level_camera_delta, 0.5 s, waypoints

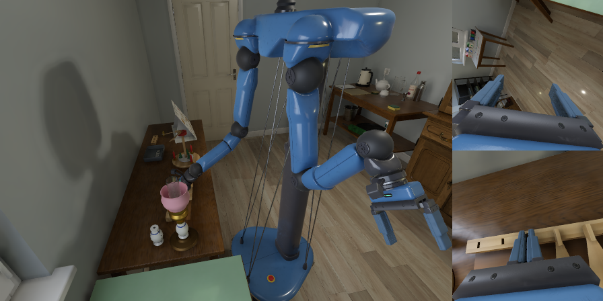R -346 852 976, -68 73 -6, -9 0 100, 7. L 396 439 327, 24 74 -63, -40 67 62, 94. Base. Camera 1668, -2 50 86, 100 5 0

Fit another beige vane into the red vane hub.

R511379612500530497493 B500500500
